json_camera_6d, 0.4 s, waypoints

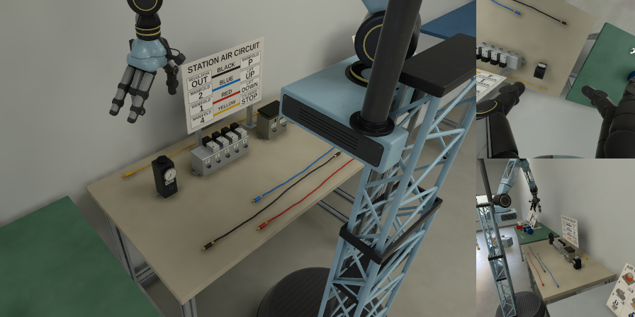R -227 -167 1029, -4 77 64, -51 53 -67, 106, tips 0 -70 176, 30 125 157, 0 60 178, -30 125 157. Base. Camera 1008, 0 -78 -63
{"arm": {"position": [-0.227, -0.167, 1.029], "rotation": [0.858, 0.353, -0.372, -0.512, 0.533, -0.674], "gripper": 0.106, "thumb": [0.000, -0.070, 0.176], "index": [0.030, 0.125, 0.157], "middle": [0.000, 0.060, 0.178], "ring": [-0.030, 0.125, 0.157]}, "base": [0.000, 0.000, 0.000]}

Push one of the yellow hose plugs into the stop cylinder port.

{"arm": {"position": [-0.266, -0.212, 1.043], "rotation": [0.972, 0.194, -0.136, -0.227, 0.604, -0.764], "gripper": 0.076, "thumb": [0.000, -0.056, 0.176], "index": [0.030, 0.125, 0.157], "middle": [0.000, 0.041, 0.170], "ring": [-0.030, 0.125, 0.157]}, "base": [0.000, 0.000, 0.000]}
